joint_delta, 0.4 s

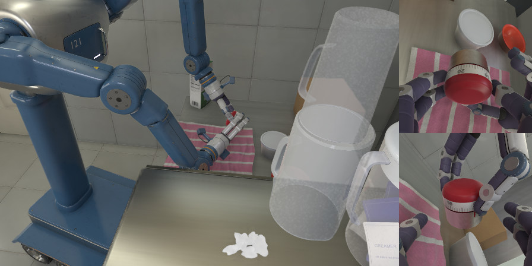R joints 82 -18 54 119 -76 -132, 609 163 91, 25 97 5, 42 -15 90, 106, tips 0 -62 146, 12 61 147, -12 61 147. L joints 127 2 120 -15 36 128, 587 198 105, 65 -15 -74, 26 -87 41, 53, tips 0 39 145, 12 -32 147, -12 -30 146. Torso joints 665. Camera 809 -658 717, -30 73 -61, 92 38 1

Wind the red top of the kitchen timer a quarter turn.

R495477477519526523468t500513500i500479500m500479500 L500497500501501501485t500464489i500530491m500528491
